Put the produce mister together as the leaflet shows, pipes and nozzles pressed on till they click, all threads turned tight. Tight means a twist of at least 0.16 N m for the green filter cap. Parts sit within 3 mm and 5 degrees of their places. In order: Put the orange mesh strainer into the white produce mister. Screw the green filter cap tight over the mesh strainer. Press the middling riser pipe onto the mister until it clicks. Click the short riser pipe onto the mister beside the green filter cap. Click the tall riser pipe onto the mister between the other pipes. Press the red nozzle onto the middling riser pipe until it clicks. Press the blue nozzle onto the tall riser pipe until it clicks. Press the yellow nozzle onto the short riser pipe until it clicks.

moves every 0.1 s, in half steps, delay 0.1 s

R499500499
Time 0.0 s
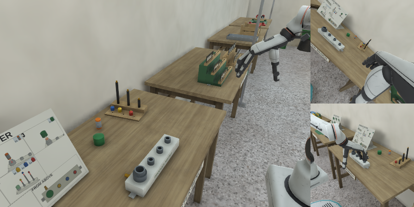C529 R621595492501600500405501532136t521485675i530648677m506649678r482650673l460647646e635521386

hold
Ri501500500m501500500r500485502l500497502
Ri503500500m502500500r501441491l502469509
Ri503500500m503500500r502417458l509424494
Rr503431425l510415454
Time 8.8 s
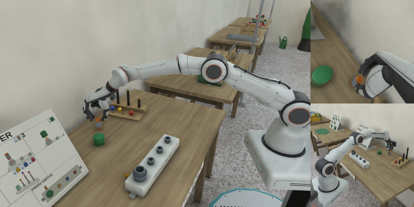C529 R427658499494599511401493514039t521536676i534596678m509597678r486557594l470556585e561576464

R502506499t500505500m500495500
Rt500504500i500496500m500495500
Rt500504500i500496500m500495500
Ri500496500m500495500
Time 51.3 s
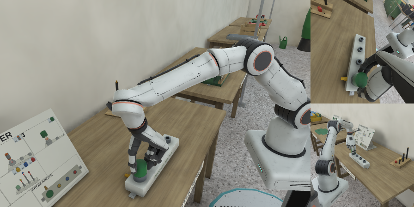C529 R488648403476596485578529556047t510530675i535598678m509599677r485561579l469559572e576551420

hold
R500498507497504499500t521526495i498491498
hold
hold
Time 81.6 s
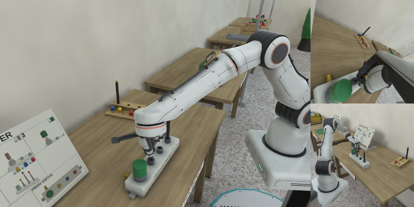C529 R496646420515598512483491598000t520557675i534574677m508582677r486561580l469559572e584544417

R504506502
R504498502
R504492502
R502492503
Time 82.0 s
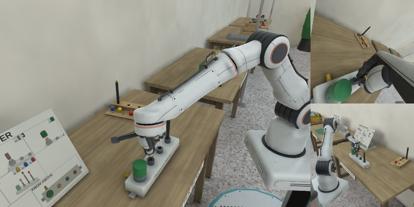C529 R497646420516598512483491598000t521557675i534575677m508582678r486561580l469559572e585544417

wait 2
R501494502t502517494i498492497m500490496
R501496502t500501500i500499500m500499500
R501498502t500499500i500501500m500501500
Rt500499500i499502500m500502500
Rt500499499i499502499m500502499
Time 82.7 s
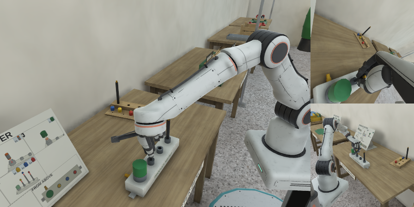C529 R497646420516598511483492598004t521555676i535576678m508584678r486561580l469559572e585544417

Rt500498500i500503500m500502500
Rt500490500i501513500m500508499r500499502l501498504
Rt500489501i501517500m501510499r500497509
Ri499513500m501507500r500499507l501497508
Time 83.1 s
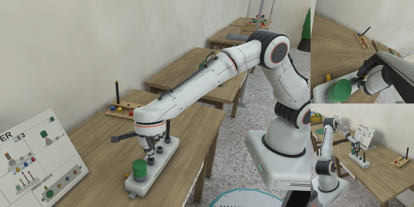C529 R497646420516598511483492598012t521551676i535581677m508588678r486560580l469559573e585544417

Rt500496501i499504501m500500501r500499504l500499505
R503490501i499498501m500496501r500500503l500500504
R503472501m500497500l501500502
R500454507r500500503l501500502
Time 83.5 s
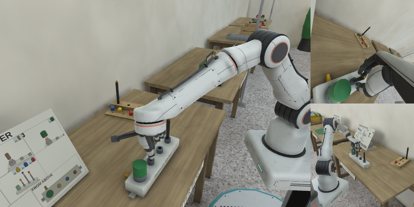C529 R497644420516598511483491598029t521542677i534592678m509592678r486558589l469556581e585543417

R496442514r500500503l501500502
R490442534r500500503l500500502
R479446563
R470456587r500499502l500499502
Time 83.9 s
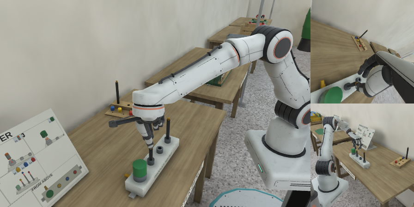C529 R495633425515598511483491598028t521542677i534591678m509591678r486558592l469556583e588541420

R466466596l501499501
R464470597
R464472597
R465476599
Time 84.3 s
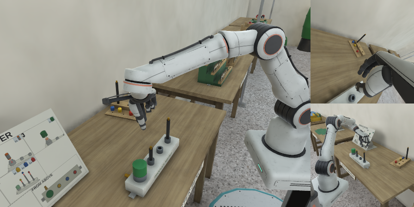C529 R487625445516598511483492598028t521542677i534591678m509591678r486557594l470555585e586540427

R465480599
R464480600501498502500
R464480600500498504500
R465484599501496506500
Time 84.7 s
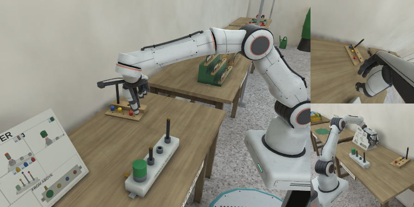C529 R479621467516598510482492598028t521542677i534591678m509591678r486557594l470555585e582543435

R465484599500490507500
R467484598499486510500
R467484598499484514500
R465486599497480515500
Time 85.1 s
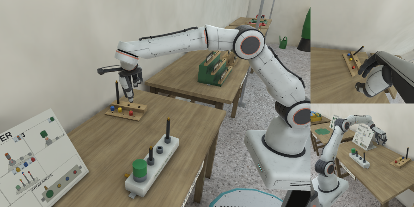C529 R471618488511599510476493597028t521542677i534591678m509591678r486557594l470555585e579545443

R466486601497478515500
R466488601497478518500
R465488599497478518500
R466490601496478516500
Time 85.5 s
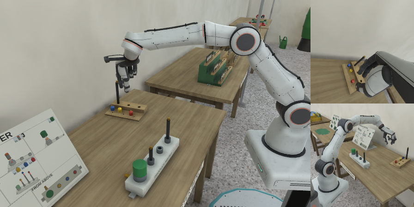C529 R463616510500600508461493592028t521542677i534591678m509591678r486557594l470555585e581544452

R466492601494478517500
R466494601494478517500
R465496602494480517500
R464500597495482515500
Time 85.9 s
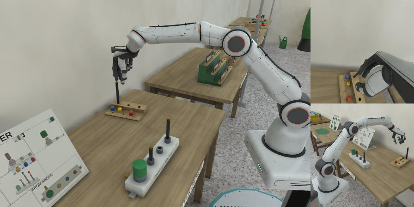C529 R456614529491600503449493586028t521542677i534591678m509591678r486557594l470555585e579549464

R466504589495486512500
R469508578497490511500
R478512557500494507500
R482514541500498504500
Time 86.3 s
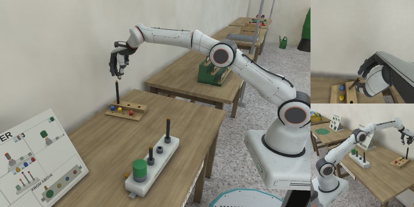C529 R448616550484599498440492579028t521542677i534591678m509592678r486557594l470555585e573564477

R487516529
R491524517
R496522505
hold
